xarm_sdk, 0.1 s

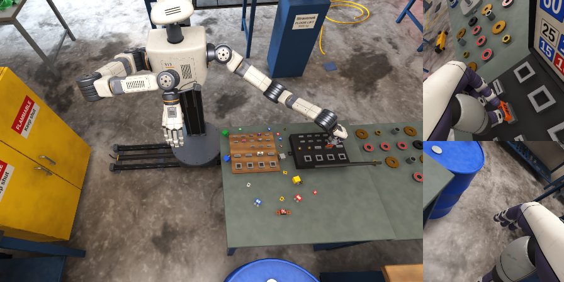R 520 19 1220, 0 0 -100, 100 0 0, 96, tips 15 -12 123, 21 106 124, 4 106 125, -13 107 122, -28 104 102. L 483 753 979, 0 0 -100, -1 -100 0, 0, tips 15 -37 125, 16 -57 125, 6 -44 75, -10 -40 66, -21 -39 60. Base. Camera 1036 154 2019, -50 -1 -86, 5 100 -4
right.set_servo_cartesian([520.4, 18.8, 1219.9, -180.0, 0.0, 90.0])
right.set_gripper_position(850)
right.move_thumb(15.0, -12.0, 123.1)
right.move_index(21.1, 105.6, 124.2)
right.move_middle(3.9, 106.3, 125.3)
right.move_ring(-12.5, 106.7, 121.6)
right.move_little(-28.1, 104.4, 102.2)
left.set_servo_cartesian([483.0, 752.5, 978.6, 179.9, 0.3, -0.5])
left.set_gripper_position(0)
left.move_thumb(15.1, -36.5, 124.6)
left.move_index(16.1, -56.6, 125.3)
left.move_middle(6.3, -43.8, 74.6)
left.move_ring(-9.8, -40.1, 66.1)
left.move_little(-21.5, -39.1, 59.9)
base.move(0.0, 0.0, 0.0)

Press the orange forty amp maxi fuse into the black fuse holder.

right.set_servo_cartesian([520.5, 18.9, 1219.7, -180.0, 0.0, 89.9])
left.set_servo_cartesian([483.4, 751.6, 963.6, 179.3, 1.1, -0.5])
left.set_gripper_position(1)
left.move_index(16.0, -57.5, 125.5)
left.move_middle(6.3, -43.7, 75.0)
left.move_ring(-10.7, -40.2, 66.2)
left.move_little(-21.1, -38.4, 59.9)
base.move(0.0, 0.1, 0.0)
